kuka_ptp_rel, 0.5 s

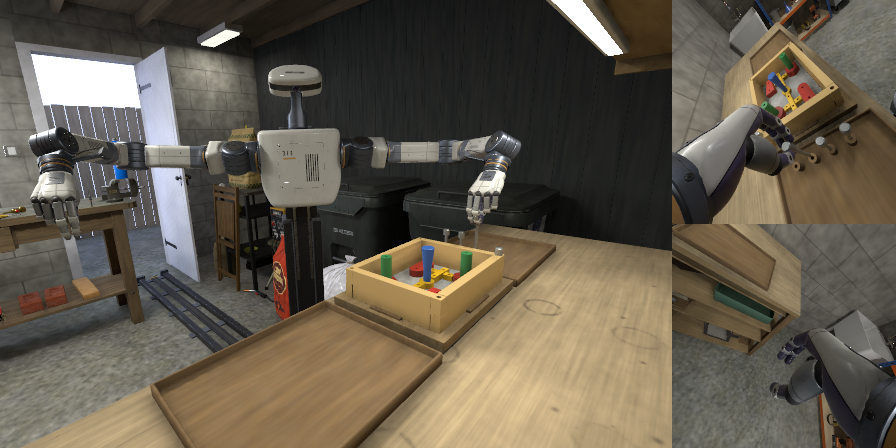R joints 56 95 -49 90 109 -64 -27, 470 -560 202, -1 0 -100, 94 34 -1, 38, tips 15 20 125, 24 73 125, 7 73 125, -10 40 66, -22 39 60. L joints 60 86 -56 92 117 -71 -53, 478 462 155, 0 0 -100, -59 81 0, 10, tips 15 -33 124, 24 -58 125, 6 -57 125, -9 -40 57, -21 -40 52. Torso joints 686. Base. Camera 1307 -77 384, -96 15 -24, 17 99 -4

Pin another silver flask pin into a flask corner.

R: PTP_REL {A1 0.01, A2 -0.03, A3 0.04, A4 0.04, A5 -0.07, A6 -0.03, A7 0.08}
R: GRIP(38.5)
L: PTP_REL {A1 2.72, A2 0.90, A3 4.11, A4 15.41, A5 -2.40, A6 0.71, A7 16.31}
L: GRIP(0.0)
L: SET_ring({ring_x -0.6, ring_y -2.4, ring_z -1.6})
